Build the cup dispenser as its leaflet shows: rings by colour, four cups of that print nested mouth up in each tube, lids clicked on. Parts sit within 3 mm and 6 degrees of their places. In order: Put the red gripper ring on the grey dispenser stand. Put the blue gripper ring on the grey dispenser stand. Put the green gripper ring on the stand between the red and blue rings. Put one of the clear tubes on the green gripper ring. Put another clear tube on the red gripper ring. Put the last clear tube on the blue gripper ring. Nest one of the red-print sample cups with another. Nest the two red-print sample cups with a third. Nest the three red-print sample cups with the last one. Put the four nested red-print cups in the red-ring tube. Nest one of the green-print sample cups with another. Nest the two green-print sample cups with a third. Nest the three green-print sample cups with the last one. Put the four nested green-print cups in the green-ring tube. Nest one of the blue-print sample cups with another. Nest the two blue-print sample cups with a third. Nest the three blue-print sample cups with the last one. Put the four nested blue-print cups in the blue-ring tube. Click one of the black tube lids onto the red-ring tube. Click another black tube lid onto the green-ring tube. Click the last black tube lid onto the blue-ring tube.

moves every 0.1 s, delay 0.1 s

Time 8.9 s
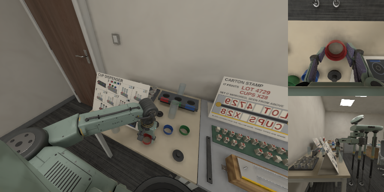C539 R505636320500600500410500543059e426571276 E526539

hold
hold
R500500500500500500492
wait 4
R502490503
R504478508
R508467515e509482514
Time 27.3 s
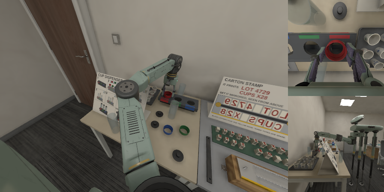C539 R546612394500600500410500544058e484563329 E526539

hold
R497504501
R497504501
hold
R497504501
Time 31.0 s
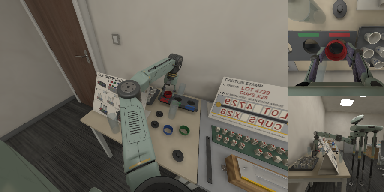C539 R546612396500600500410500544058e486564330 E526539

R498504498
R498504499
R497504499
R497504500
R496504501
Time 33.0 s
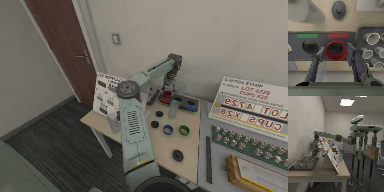C539 R546612395500600500410500543058e485564330 E526539

R500504499499503500500
R499504500499503500500
R499505499
R499504499500498500500
R498504500500496501500
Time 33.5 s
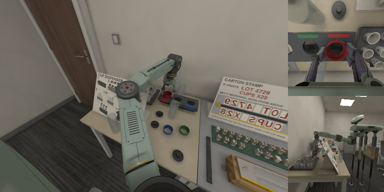C539 R546612395500600500411500545058e485565330 E526539

R498504501499498501500
R498505501499502500500
R498505501500503500500
R499504502
R499504502500498501500
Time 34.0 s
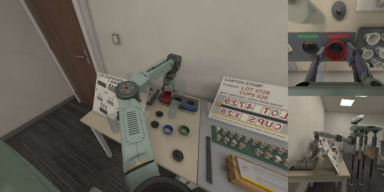C539 R545612395501600500411501545058e484565330 E526539

hold
hold
R500499501
R499498501499500501500
R498498501
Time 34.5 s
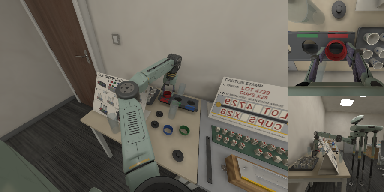C539 R545611396500600500410500543058e485565329 E526539

R496498502
R496498502
R497499502
hold
hold
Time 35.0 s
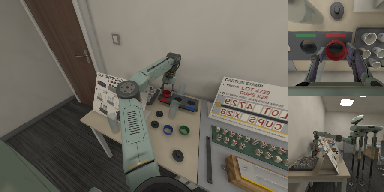C539 R544610396500600500410500543058e485564329 E526539

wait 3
R500500499
R501501498
R501502498
R501503499
R500504500
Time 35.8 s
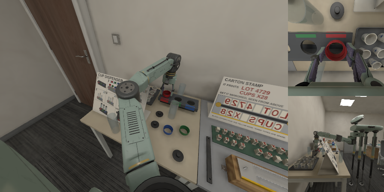C539 R544611396499600500410500543058e485565329 E526539

R500505500
R500505500
R500505500
R500504500
hold
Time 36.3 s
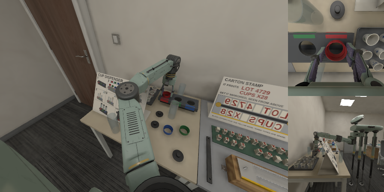C539 R544613396500600500410500543058e484566330 E526539

hold
R500501500500500500512
hold
hold
hold
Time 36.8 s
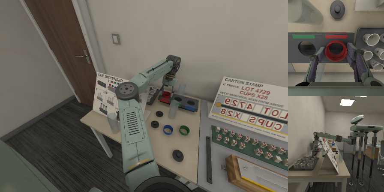C539 R544614396500600500410500543066e484566329 E526539

hold
hold
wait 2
R499490494
R499478486500500500505
R498471473e482483490
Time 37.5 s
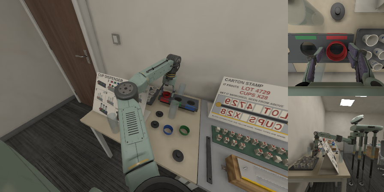C539 R544611394499600500410500543071e484565329 E526539

R497471460e475482487
R496478451e471487485
R497488448e470492484
R497499447e472497485
R497509447e473503486
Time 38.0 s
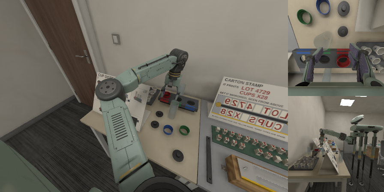C539 R542600370500600501410499543075e470558322 E526539

R497522450e475509488
R497531454e478513490
R498536458e479516491
R498538460e483518493
R498536467e487518495
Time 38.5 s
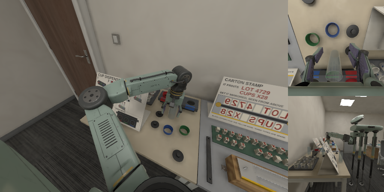C539 R541614345499600501410499543075e458562316 E526539

R499532477499500499500e491515496
R500525486
R500517493
R500508498
hold
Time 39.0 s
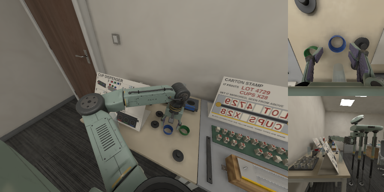C539 R541627336500600500410500543075e453569314 E526539

hold
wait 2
R497506498
R495512497
R495516497
R497516498
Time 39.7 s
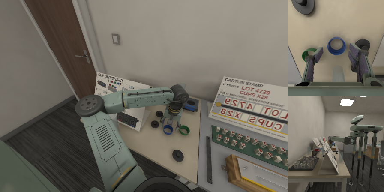C539 R540630335500600500410500543075e452571313 E526539

R499514499
R500509500
hold
R500501500
R500500500500500500476
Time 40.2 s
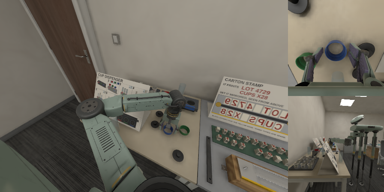C539 R539636335500600500410500543076e451575313 E526539

hold
hold
hold
hold
hold
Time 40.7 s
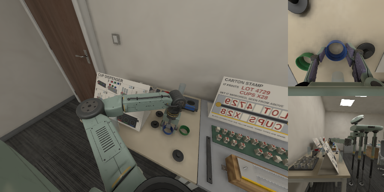C539 R539636335500600500410500543059e451575313 E526539

hold
R500500500500500500492
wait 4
R502490502
R505479505e506486503
R510467509e513480507
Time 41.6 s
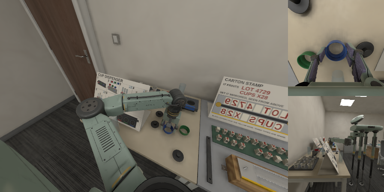C539 R539633335500600500410500543058e451574313 E526539

R516459513e518478510
R519456516e521478511
R520456518e524477511
R519459517
R519462517
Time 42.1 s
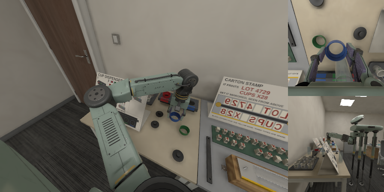C539 R548611343500600499410501543058e461563318 E526539

R519468516
R521473518
R527482523e532488511
R533491529e539492513
R536501533e542499514
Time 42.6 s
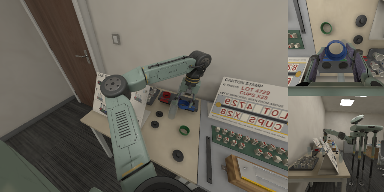C539 R561597354500600499410501543058e476555324 E526539

R537510533e542505513
R537515533502500500500
R534517531
R528520526
R521521519
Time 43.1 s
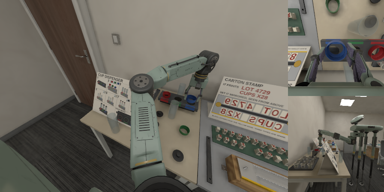C539 R580602372500600499410500543058e499557331 E526539

R512519512
R506514506
R502508503
hold
hold
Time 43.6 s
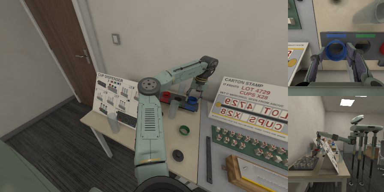C539 R585609376500600500410500543058e507562332 E526539

hold
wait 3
R500501500e499496499
R499503500
R499504500
R499505500
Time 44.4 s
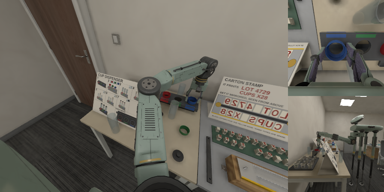C539 R584611376500600500410500543058e506561332 E526539

R500505500
R500505500
R500504500
R500504500
R500503500
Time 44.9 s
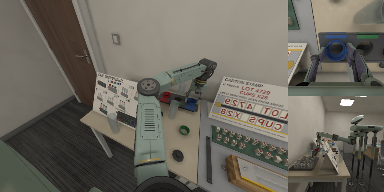C539 R584613376500600500410500543058e506563332 E526539

R500502500
hold
hold
R500501500500500501512
hold
hold
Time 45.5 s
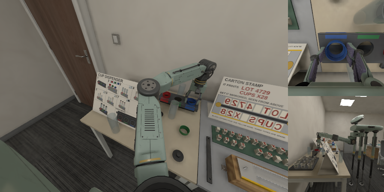C539 R584614376500600500410499543062e506563333 E526539

R500500500
hold
hold
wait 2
R497491493500500499500
R492483483500500499505
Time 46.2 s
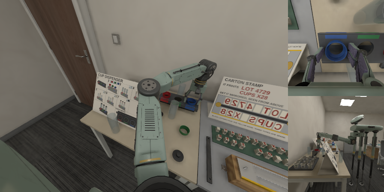C539 R584614376499600500410499543071e506563333 E526539

R486486471
R482497460e468494495
R480509454499500500500e464498494
R479517453e466504494
R480521454e469507494
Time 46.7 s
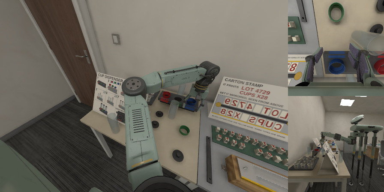C539 R576611357500600501410500543076e492560330 E526539

R481524456e472509494
R484526462e477510495
R486527469e482510496
R492522481
R496516491
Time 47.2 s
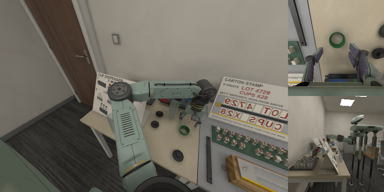C539 R567625336500600501410500543076e478565327 E526539

R499509497
hold
hold
hold
hold
R497506498
